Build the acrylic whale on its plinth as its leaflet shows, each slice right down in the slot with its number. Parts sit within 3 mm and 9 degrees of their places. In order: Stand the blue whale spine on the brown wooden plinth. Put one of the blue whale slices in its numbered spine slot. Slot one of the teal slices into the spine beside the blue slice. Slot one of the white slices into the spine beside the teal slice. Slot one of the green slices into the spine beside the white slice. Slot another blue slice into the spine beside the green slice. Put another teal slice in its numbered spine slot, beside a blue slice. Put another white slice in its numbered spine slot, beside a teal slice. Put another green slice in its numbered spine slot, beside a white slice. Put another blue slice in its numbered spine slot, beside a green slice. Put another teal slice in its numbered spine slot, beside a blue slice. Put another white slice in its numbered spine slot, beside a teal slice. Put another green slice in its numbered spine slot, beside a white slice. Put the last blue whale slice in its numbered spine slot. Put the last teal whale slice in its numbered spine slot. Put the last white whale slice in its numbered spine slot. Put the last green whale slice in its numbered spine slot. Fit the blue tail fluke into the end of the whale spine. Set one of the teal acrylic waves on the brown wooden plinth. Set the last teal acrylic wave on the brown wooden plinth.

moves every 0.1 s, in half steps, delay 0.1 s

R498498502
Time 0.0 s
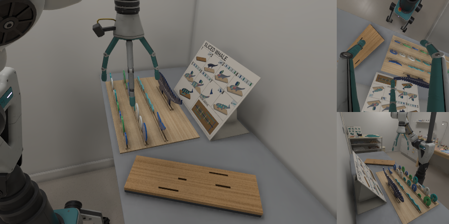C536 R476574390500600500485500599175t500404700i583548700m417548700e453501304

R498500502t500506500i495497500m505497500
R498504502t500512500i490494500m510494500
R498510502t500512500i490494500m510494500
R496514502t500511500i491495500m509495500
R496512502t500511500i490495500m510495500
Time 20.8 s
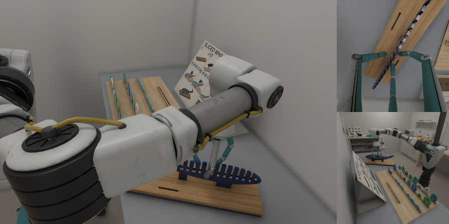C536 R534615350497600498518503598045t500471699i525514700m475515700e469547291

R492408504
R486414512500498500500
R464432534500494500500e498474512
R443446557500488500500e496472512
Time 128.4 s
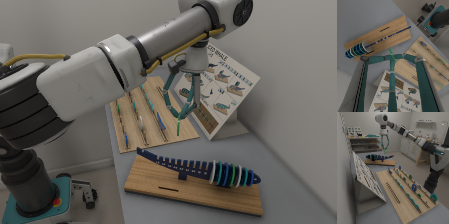C536 R517583364494600502458495591001t500493698i508505699m495500698e453539313

R603512407t500509497i484489493m514496495
R585522425498508498500
R563528445
R538528467
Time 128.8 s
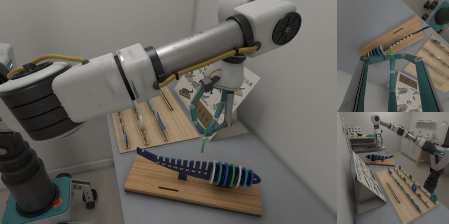C536 R532586351493600502464495593001t500493698i508505699m495501698e457540318

R518522482
hold
hold
R498500502i484488493
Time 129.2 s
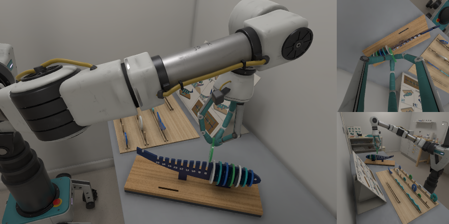C536 R534589348494600502464496593001t500493698i508505699m495501698e457542319

hold
hold
hold
R496506502500498502500
R496516504502494506500i484488492m514497495
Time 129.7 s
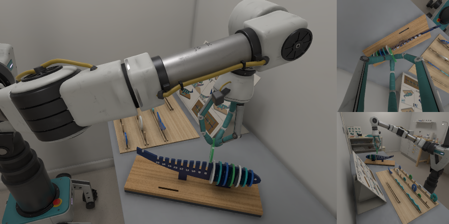C536 R535589349494600502464496593001t500493698i508504700m495500698e457542319

R498528502
R498536502
R498542502
R496546502e504520492
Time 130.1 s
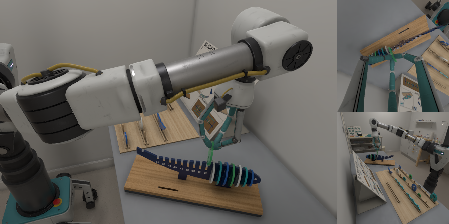C536 R535594349491600502462495592001t500493698i508504700m495501698e458544319

R496548502e500520488
R496548502
R496546502
R496544502
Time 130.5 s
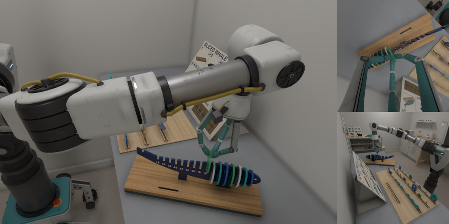C536 R535602349491600502462495592001t500493698i508504700m495501698e458547317

R496534500
R496524500
hold
hold
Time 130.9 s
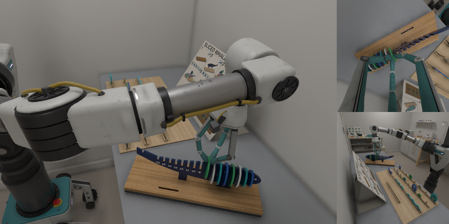C536 R535607349491600502462494592001t500493698i508504700m495501698e458549315

Rm514498495
hold
hold
Rt500504498i491494496m507499497
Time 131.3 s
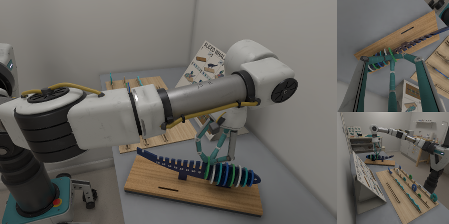C536 R535607349491600502462494592001t500493698i508504700m495501698e458549315

R496494502t500499500i499500500m500499500
R496490502i501500500m499500500
R498484502t500499500i501501500m499501500
R498482502t500498500i502501500m498502500
